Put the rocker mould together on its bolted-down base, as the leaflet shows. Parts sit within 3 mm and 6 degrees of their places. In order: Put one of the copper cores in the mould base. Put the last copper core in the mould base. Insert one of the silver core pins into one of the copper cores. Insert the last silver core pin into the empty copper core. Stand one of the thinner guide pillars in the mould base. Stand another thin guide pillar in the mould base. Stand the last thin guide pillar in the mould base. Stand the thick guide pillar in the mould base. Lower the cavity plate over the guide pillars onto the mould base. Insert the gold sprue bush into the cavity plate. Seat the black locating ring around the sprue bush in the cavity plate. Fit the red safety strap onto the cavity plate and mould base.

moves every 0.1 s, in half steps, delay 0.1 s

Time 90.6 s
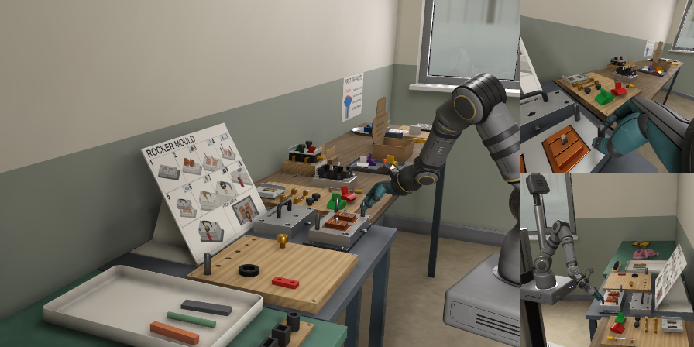C514 R573624663434575502503500600012t513522604i513555606m506537554e613538579

hold
Rm500500505
Rm500500504
R507494501m500500502
R518480500m500500502
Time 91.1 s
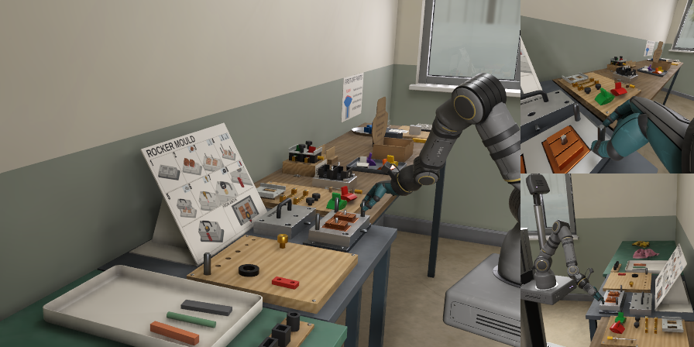C514 R573625663434575502503500600016t513519604i513560606m506537561e613538579

R528464495497500503500
R526452485494502510500
R509452471490500515500
R481464458488496521500
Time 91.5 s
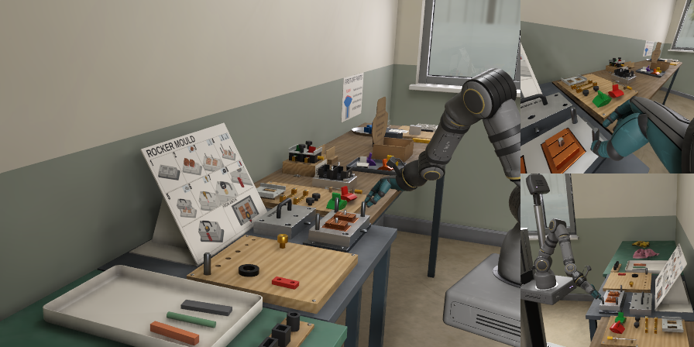C514 R576620663433574501503501600016t513519604i513560606m506537562e620535578

R450478445484488518500
R420490430484478513500
R403496420486470504500
R394498415490466499500
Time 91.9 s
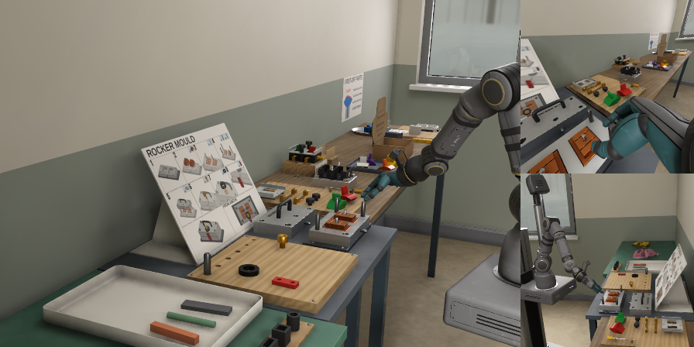C514 R570615654426567492497509600016t513519604i513560606m506537562e627531577

R392500414494464495500
R389498414497464495500
R389500414498464493500
R389500414501464493500
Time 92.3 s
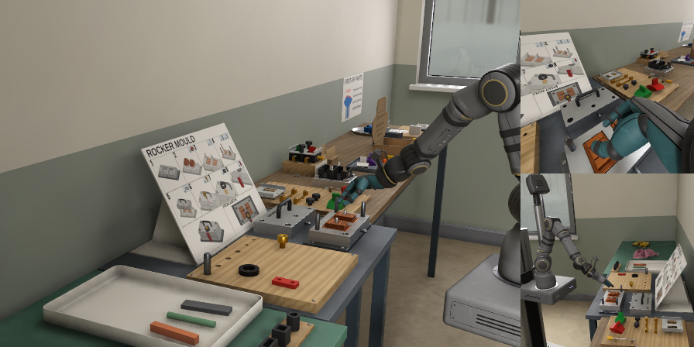C514 R553615639430567475479513597016t513519604i513560606m506537562e625532575

R391500413501466493500
R391498413504468493500
R389498411505468494500
R391498413507470495500e450526476
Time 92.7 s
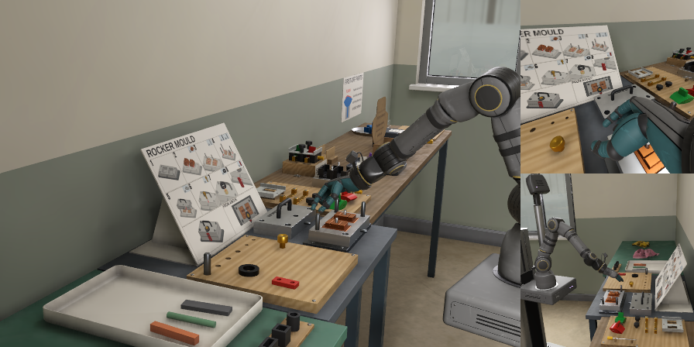C514 R535615625439570463461514591016t513519604i513560606m506537562e619534573

R391498413507470498500
R389498411508472499500
R389498411507474501500
R392498411509476502500
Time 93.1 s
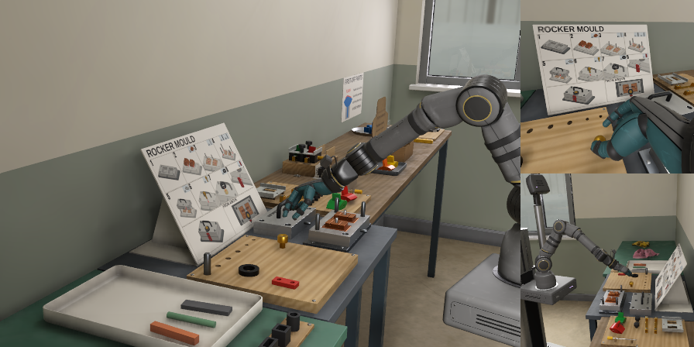C514 R517615610448573456446512583016t513519604i513560606m506537562e611539569

R392498411507476504500
R392498411508478506500
R392500411506478508500
R392504411505480510500e444564473
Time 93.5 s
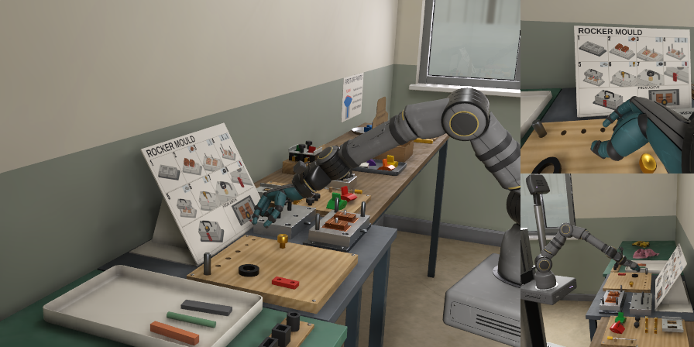C514 R499615595454575453435507576016t513519604i513560606m506537562e602546566

R399512415505482510500e444570476
R410526421504482508500e447576482
R429534435505486507500
R452536451502490504500
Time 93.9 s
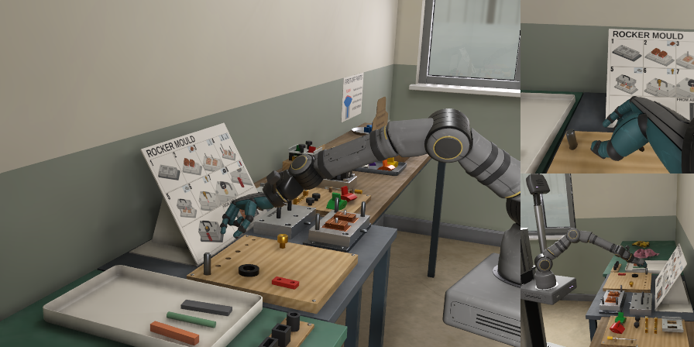C514 R482617581456575450427502568016t513519604i513560606m506537562e593557562

R471528470
hold
hold
hold
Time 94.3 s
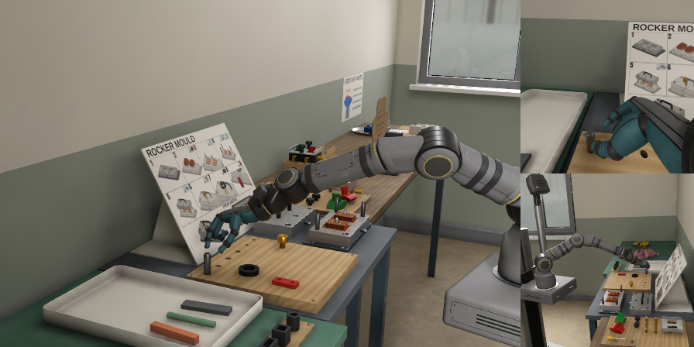C514 R476622574457574449424501565016t513519604i513560606m506537562e589564561

hold
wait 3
R502496504
hold
hold
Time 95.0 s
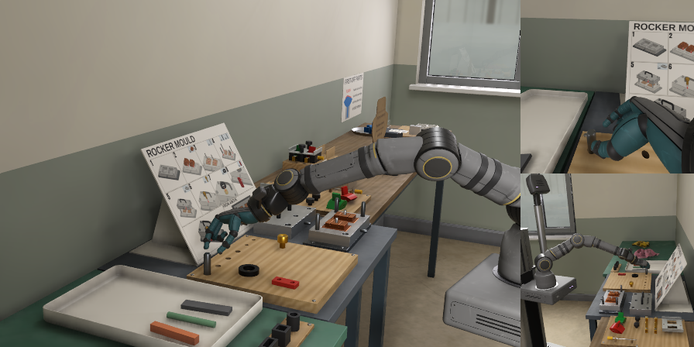C514 R476622574457574449424500565016t513519604i513560606m506537562e589565561

R503498503
hold
hold
R497508495
R491516489
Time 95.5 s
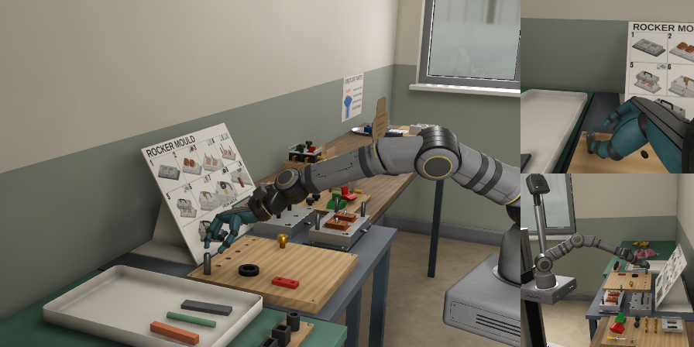C514 R476622574457574449424500565016t513519604i513560606m506537562e589564561

R487522484
R489522485
R490520487
R491518489
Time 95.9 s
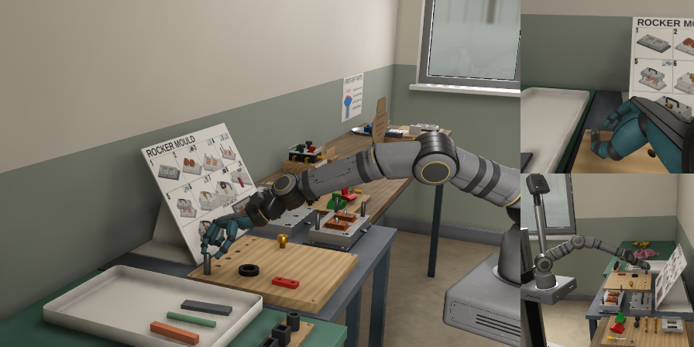C514 R474625572457574449424500565016t513519604i513560606m506537562e587567561

hold
hold
R500500500
hold
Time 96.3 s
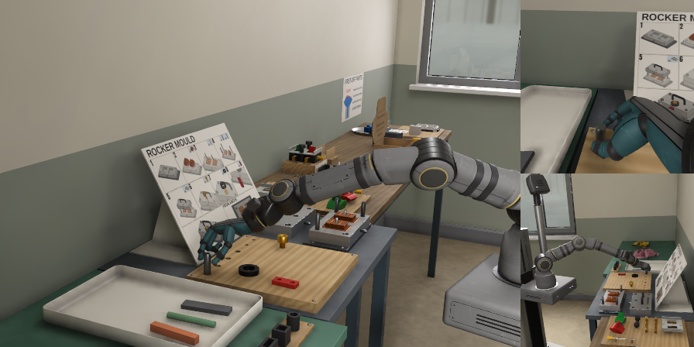C514 R473627570457574449424500565016t513519604i513560606m506537562e586570560

hold
Rt500505500i500493499
hold
Ri500494500
Rt500504500i500496500
Rt500503500i500496500
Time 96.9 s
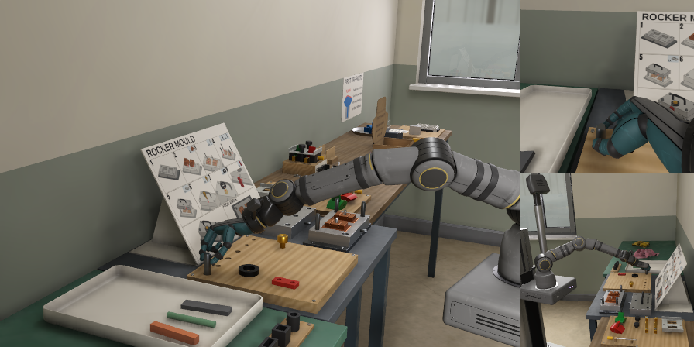C514 R473628570457574449424500565009t513523604i513554605m506537562e586570560

Rt500503500i501495500
Rt500504500i500497500
Rt500503499i500497499
Rt501508498i501492497m500500498
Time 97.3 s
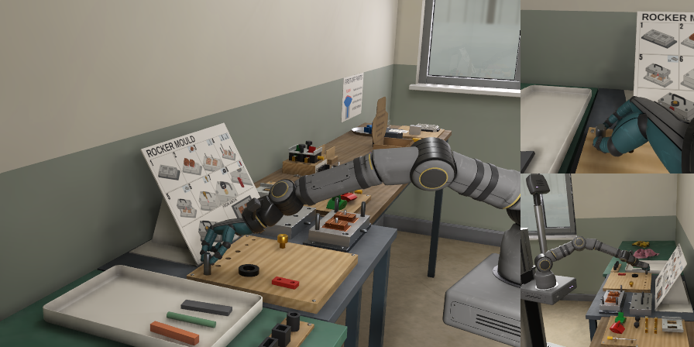C514 R473627570457574449424500565006t513525605i513551606m506537563e586570560

Rt501513496i502487495m500500497
R502488501t501513496
R502472501t501514496i502487496m500500497
R505450504m500500497
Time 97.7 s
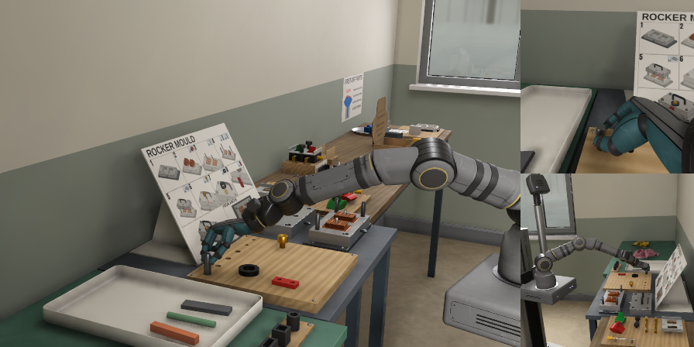C514 R473627570457574449424500565004t513527604i513550605m506537560e586570560

R509434508500502500500
R529428519498510499500i502487495m500500497
R557432538495522496500
R586444557495530493500
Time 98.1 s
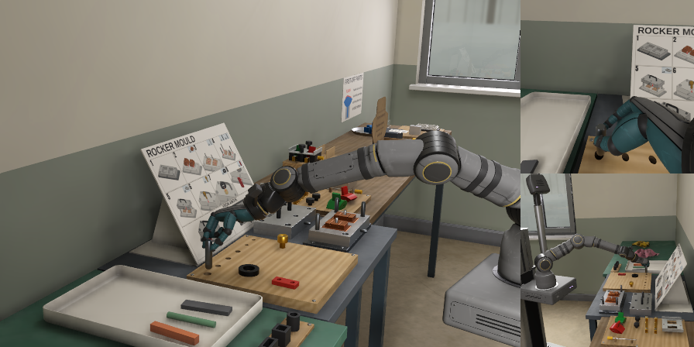C514 R474619571456574450425500566004t512527604i513550606m506537557e589565559

R607460569496534489500m500500498e567416470
R617476578499532489500e568422476
R622488579501530490500
R623494581504528493500m500501498
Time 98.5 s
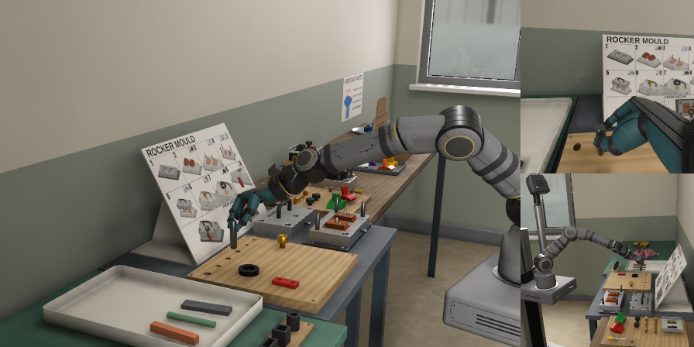C514 R489611581451575456437505578004t512527604i513550605m506537555e599551555

R625498582505524494500
R625500582505522497500
R623502583504518501500
R611502576506516502500e582448567
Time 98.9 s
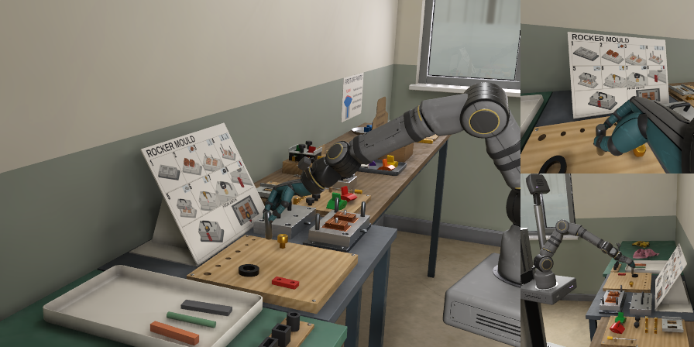C514 R508610594447578465450505586004t512527604i513550605m506538553e610540557

R595502562506512502500e566466543
R578502547504508501500e545482506
R567504541503508503500
R571502547502508504500
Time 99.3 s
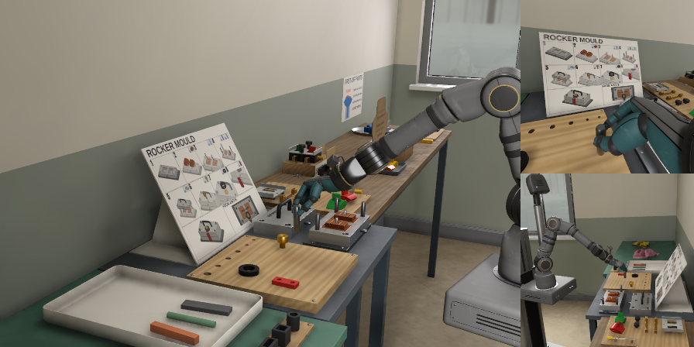C514 R524610605444577471456502590004t512527604i513550605m506538553e622533565

R586500560502510507500
R604500572501512508500
R614500578502514510500
R613506574499514507500
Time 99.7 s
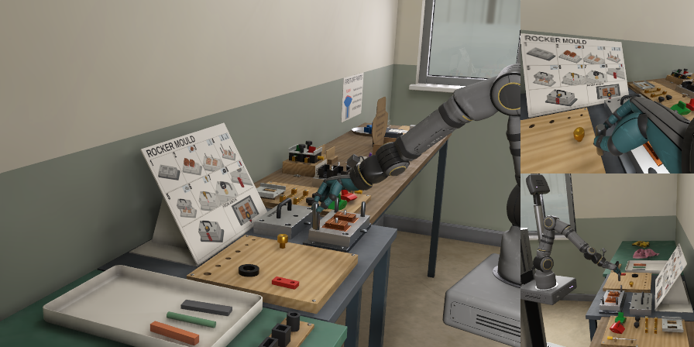C514 R537610614440576475461499592004t512527604i513550605m506538553e627531563

R599518566497514503500
R575528551496512499500
R544534532
R518532516
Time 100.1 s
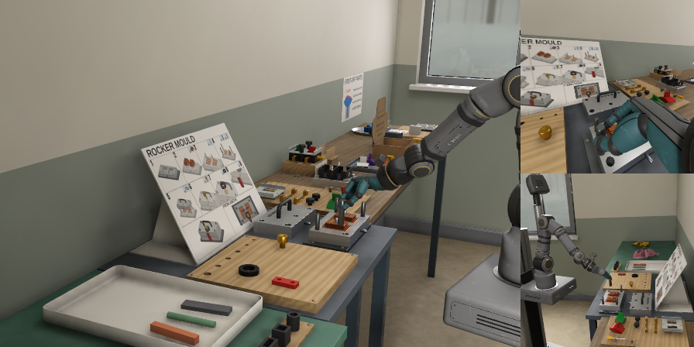C514 R554612625436573479468499595004t512527604i513550605m506538553e634529567

R506522505500502497500
Rt503513495
hold
hold
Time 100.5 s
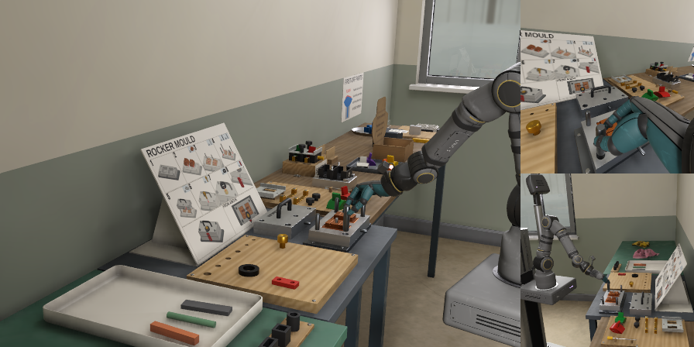C514 R556617627436574480470500595004t513527604i513550605m506538553e629530565

hold
hold
hold
R499500502
